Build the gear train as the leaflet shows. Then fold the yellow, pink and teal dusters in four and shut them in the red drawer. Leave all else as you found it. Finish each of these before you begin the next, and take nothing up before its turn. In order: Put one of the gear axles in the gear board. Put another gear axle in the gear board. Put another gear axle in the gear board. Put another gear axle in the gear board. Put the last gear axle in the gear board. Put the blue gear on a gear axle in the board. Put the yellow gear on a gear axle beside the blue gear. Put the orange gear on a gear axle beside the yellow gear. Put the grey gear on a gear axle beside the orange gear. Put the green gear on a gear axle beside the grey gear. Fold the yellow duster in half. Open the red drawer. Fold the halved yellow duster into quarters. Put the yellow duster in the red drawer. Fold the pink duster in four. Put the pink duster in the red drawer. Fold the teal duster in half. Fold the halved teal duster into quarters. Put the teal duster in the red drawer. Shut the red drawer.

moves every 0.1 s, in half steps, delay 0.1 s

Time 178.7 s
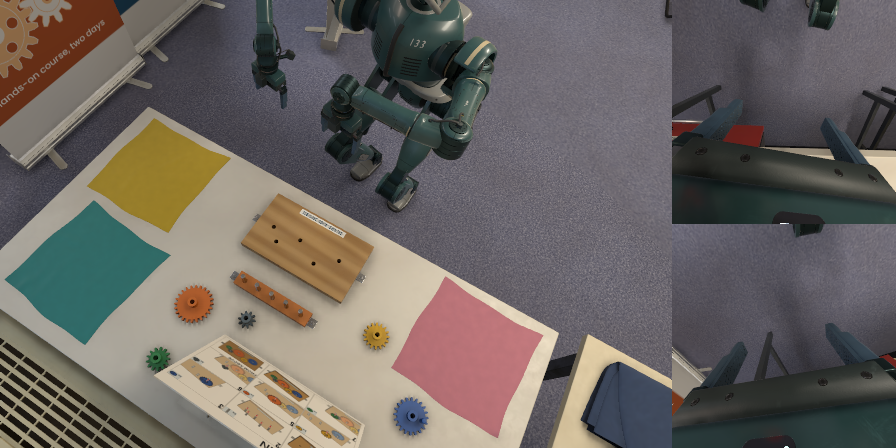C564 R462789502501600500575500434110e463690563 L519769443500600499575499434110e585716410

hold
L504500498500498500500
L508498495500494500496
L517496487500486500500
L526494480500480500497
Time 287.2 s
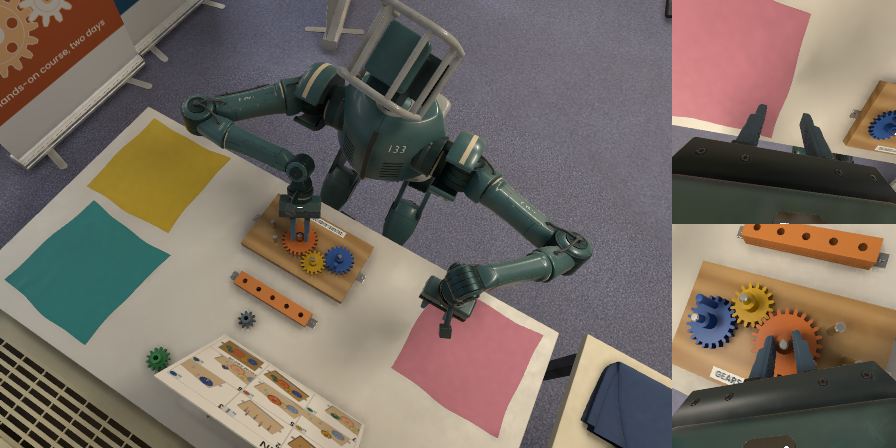C564 R492780366501584446400500499024e424727430 L576757310500600500413500550048e643720336

R500506500
R500508500
R500508500
R500508500
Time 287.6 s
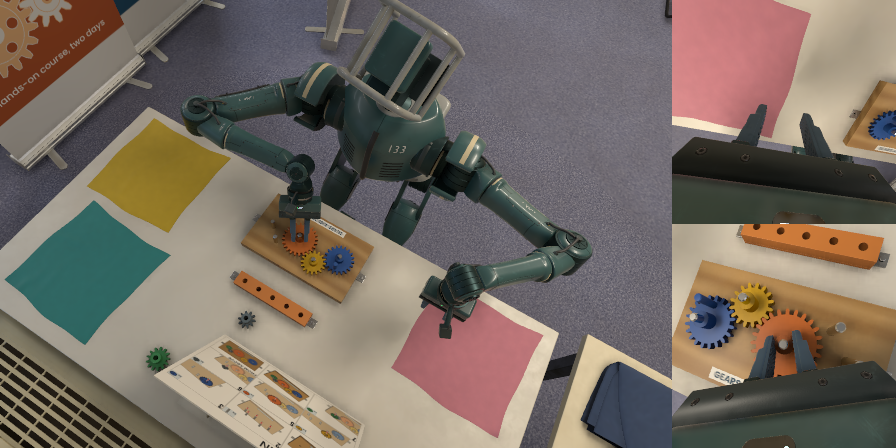C564 R492780366500584446400500499024e424728430 L576757310500600500413500550048e643720336

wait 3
R500504500
R500502500
hold
hold
R500502500502500500516
hold
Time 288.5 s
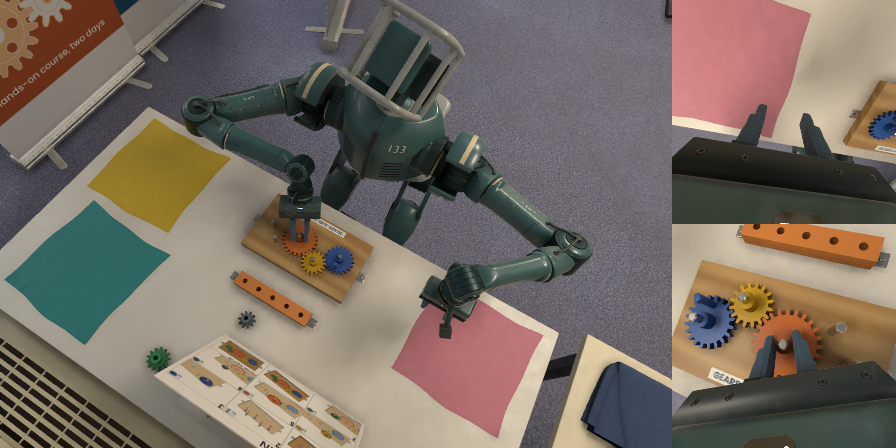C564 R492781366500584446400500499024e424728430 L576757310500600500413500550048e643720336

hold
hold
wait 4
R500496500
R500490500
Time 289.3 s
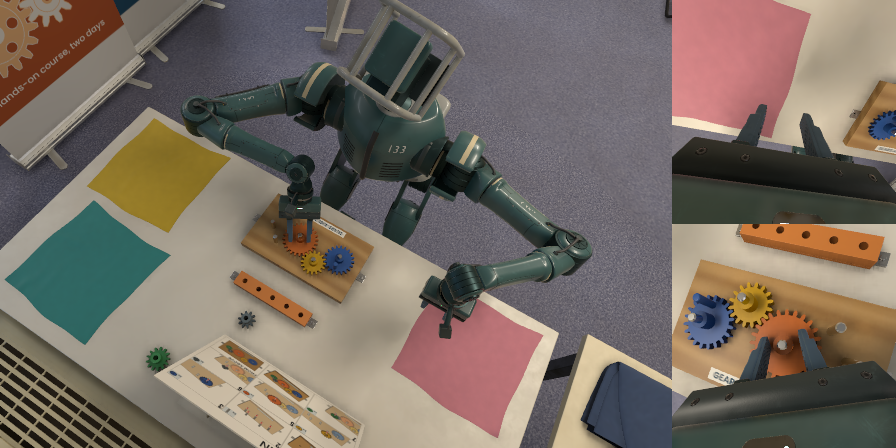C564 R492781366500584446400500499040e424728429 L576757310500600500413500550048e643720336

R500480500
R500472500
R500464500e498472506
R498460498
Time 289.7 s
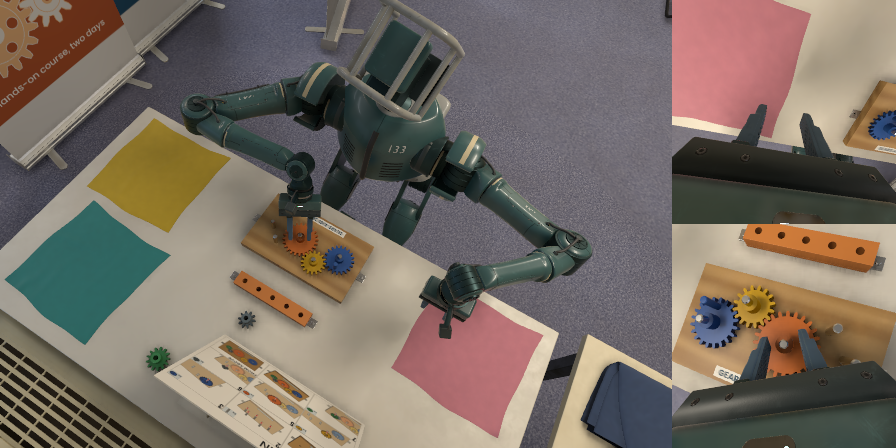C564 R492777366500584446400500499040e424726430 L576757310500600500413500550048e643720336

R495460492
R489466481500502500500
R479476466500506500500
R470484451500508500500
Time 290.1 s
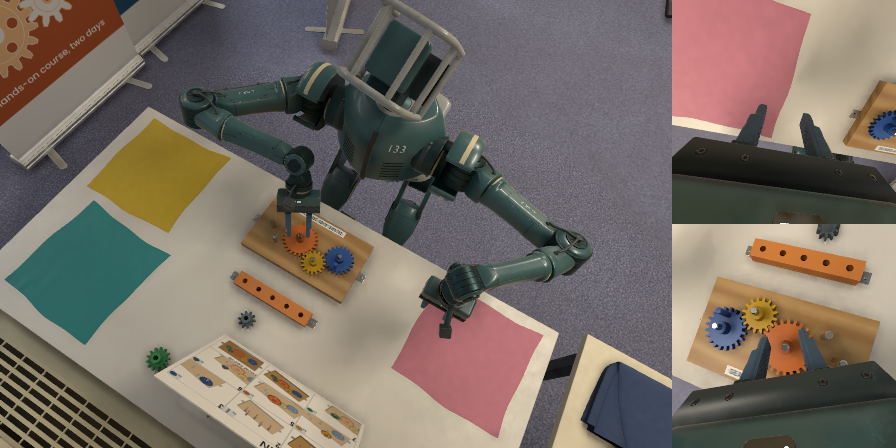C564 R490769364500584446400500500040e425721430 L576757310500600500413500550048e643720336

R463492437500508500500
R457498428500508500500e505498484
R456500426498510500500
R454498424498510500500
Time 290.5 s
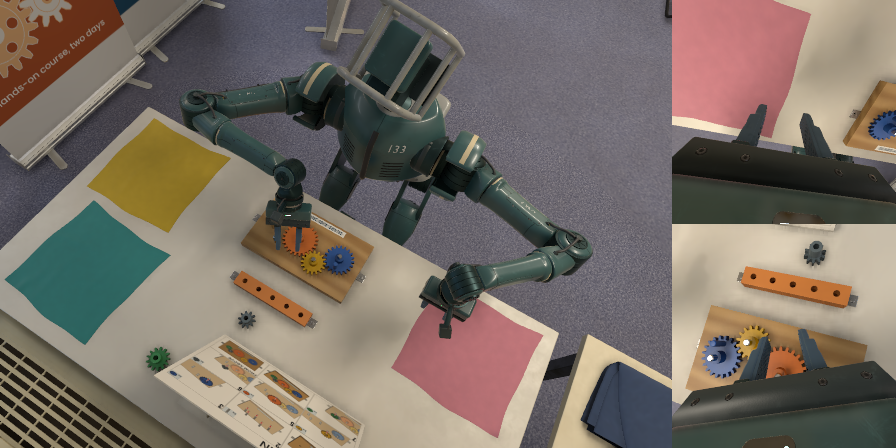C564 R483767352497585447400500506040e426720428 L576757310500600500413500550048e643720336

R456500424500510500500
R454500424500510500500
R454500426498510500500
R454500426498510500500
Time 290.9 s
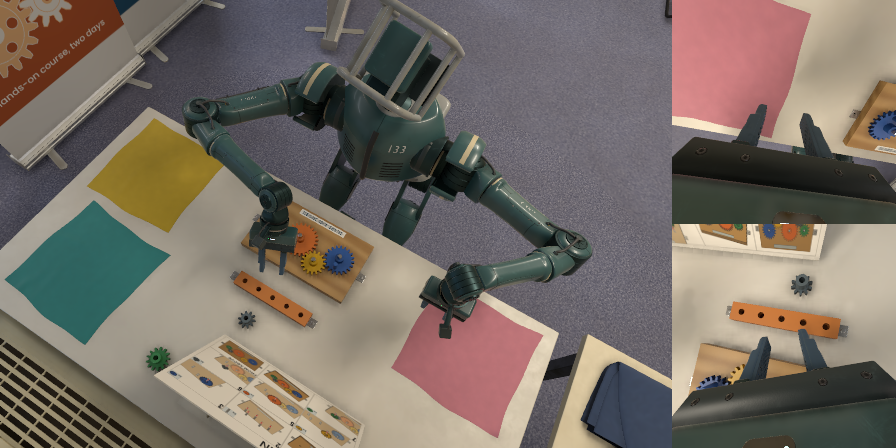C564 R474767336493585447401500513040e428721422 L576757310500600500413500550048e643720336

R457502428498510500500e521500462
R461506433500510500500e521500464
R466512443e518504469
R472520454500504500500
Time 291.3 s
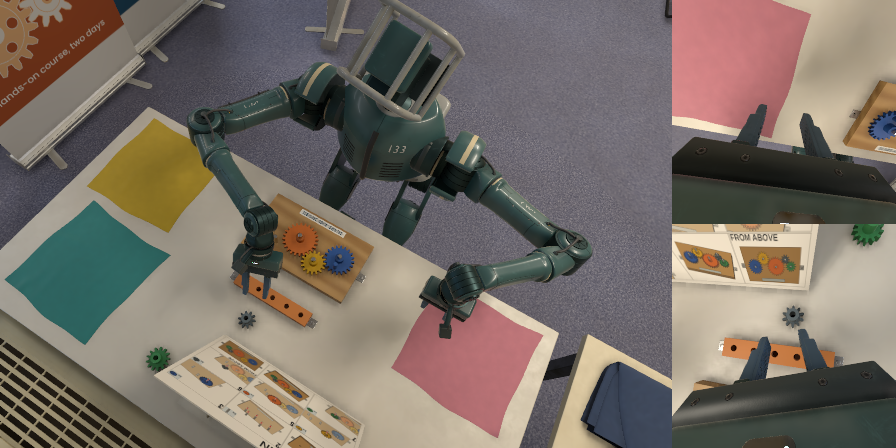C564 R465768320489584447402500520040e432722414 L576757310500600500414500550048e643720336

R479526464
R484530471498502500500
R488530479
R491526483
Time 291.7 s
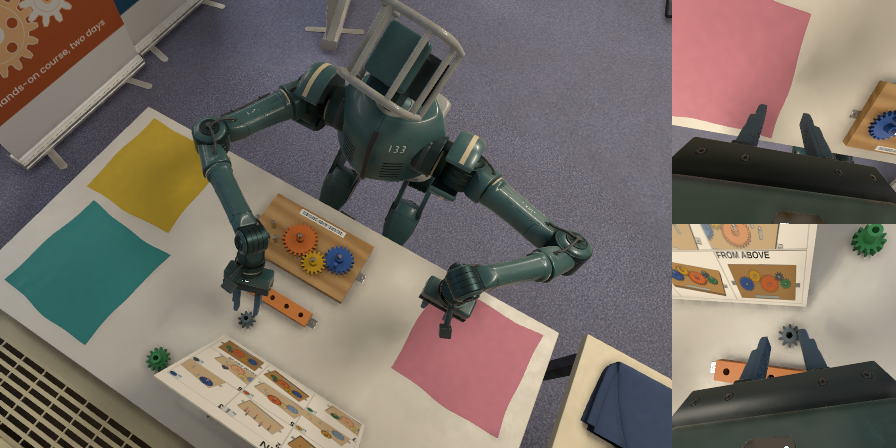C564 R460773312488584448402500522040e435725409 L576757310500600500413500550048e643720336

R493518489
R494512494
hold
hold
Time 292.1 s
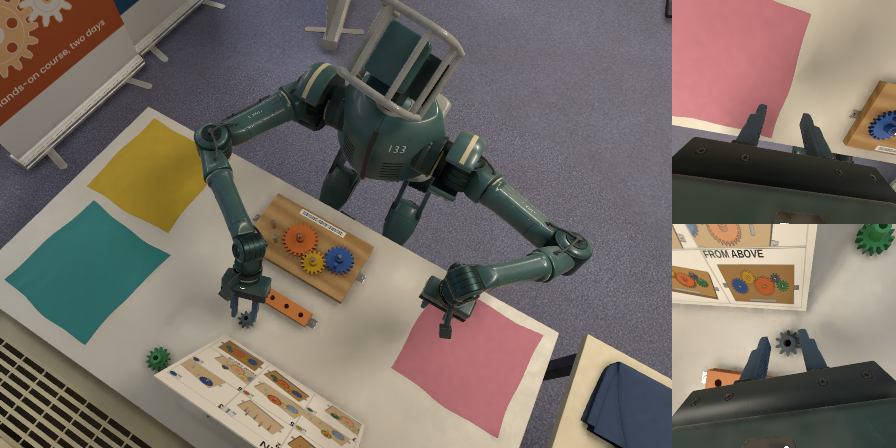C564 R458777309488584447402500522040e436727408 L576757310500600500413500550048e643720336

R500500500
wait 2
R500504500
R500508500
R500514500
R500518500
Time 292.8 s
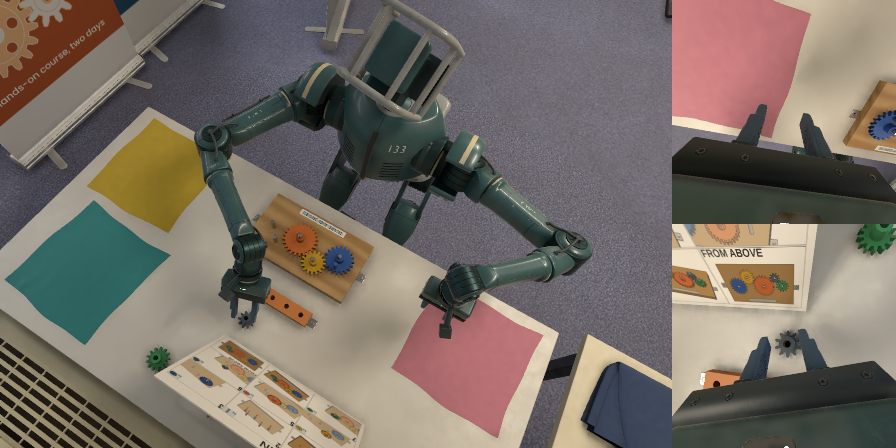C564 R458778309488584447402500522040e436728408 L576757310500600500413500550048e643720336

R500522500
R500524500
R500524500
R500520500
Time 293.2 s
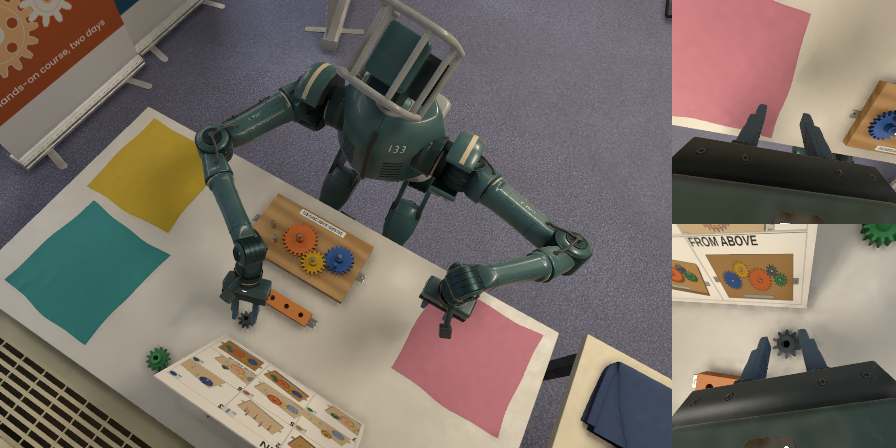C564 R458782309488584447402500522040e436730408 L576757310500600500413500550048e643720336

R500514500
R500510500
hold
hold
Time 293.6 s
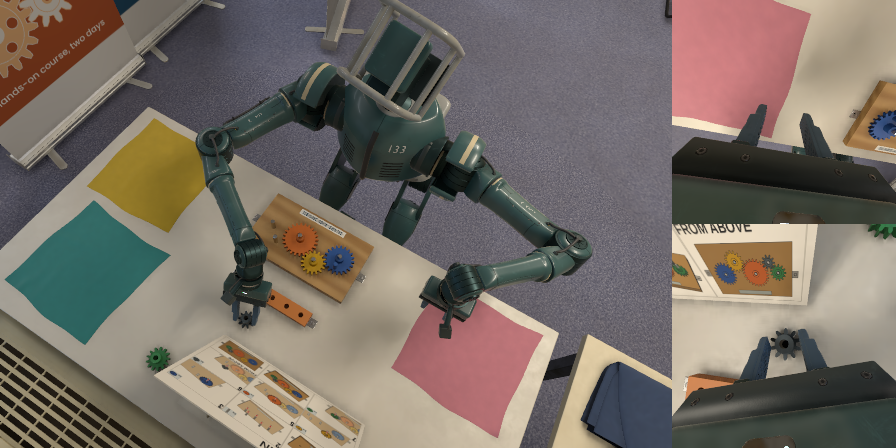C564 R458785309488584447402500522040e436732408 L576757310500600500413500550048e643720336

hold
R500500500500500500460
hold
hold
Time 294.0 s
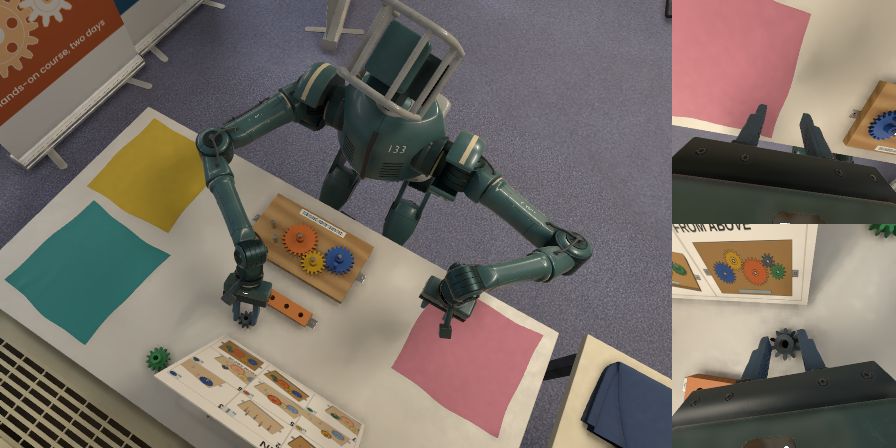C564 R458786309488584447402500522033e436732408 L576757310500600500413500550048e643720336

hold
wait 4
R500496500
R500490500
R500478500
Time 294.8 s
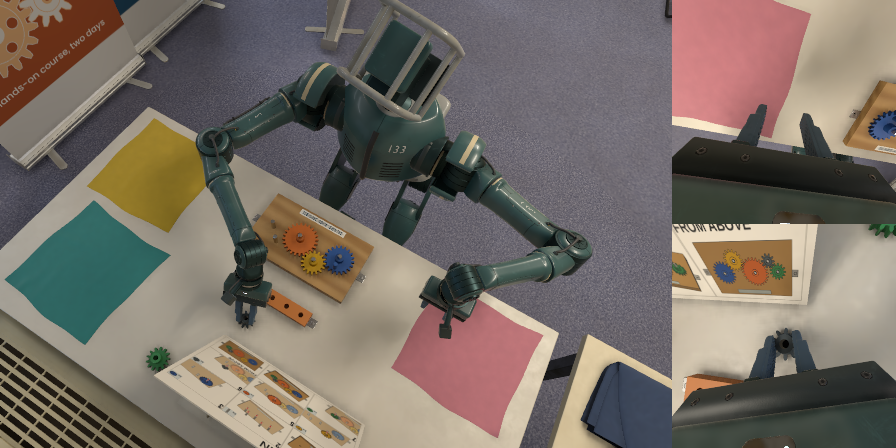C564 R458786309488584447402500522023e436732408 L576757310500600500413500550048e643720336

R502472502
R502462504
R502456506
R505450516
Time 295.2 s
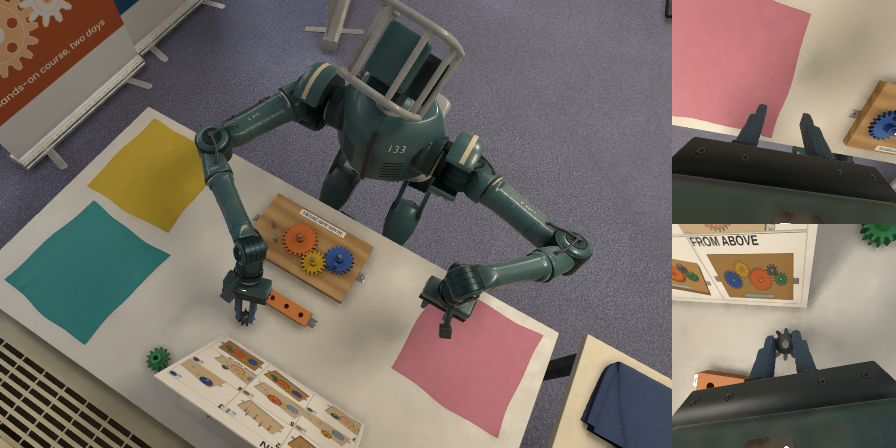C564 R458780310488584447402500522023e436729408 L576757310500600500413500550048e643720336

R508448529
R511448543
R516454555500498500500
R521464566500496500500e476476544
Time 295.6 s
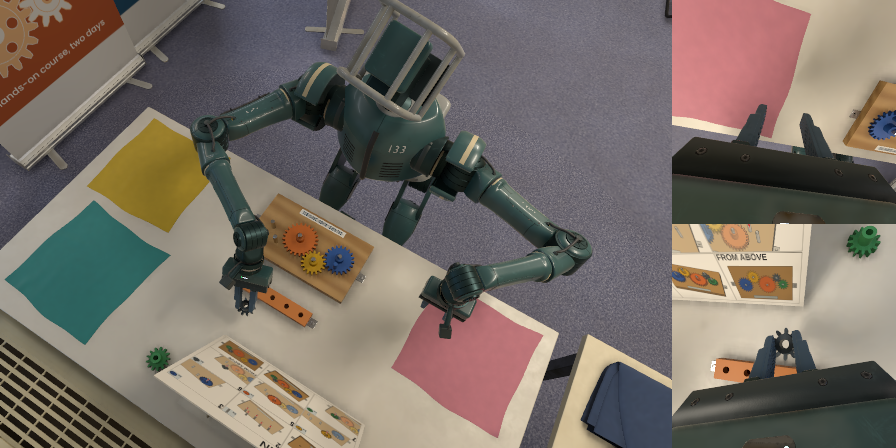C564 R460769315488584447403500522023e433724412 L576757310500600500413500550048e643720336

R522474574500494500500e474480552
R524488580502492500500e474488556
R524496584502490500500
R525500586502490500500
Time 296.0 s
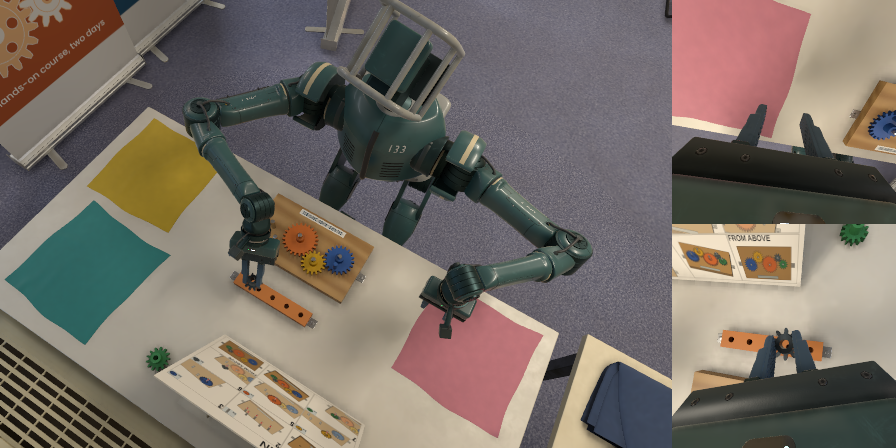C564 R464763331490584446402500518023e428720423 L576757310500600500413500550048e643720336

R528500584500490500500
R526504580500492500500
R522506576502492500500
R519508564502492500500
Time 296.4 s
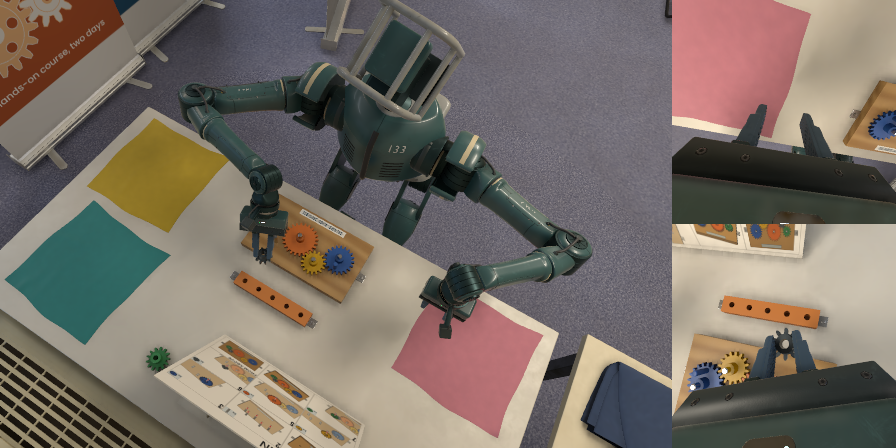C564 R469763348493584446401500512023e423721435 L576757310500600500413500550048e643720336

R518512552e491500535
R515518541
R512518531
R508518523
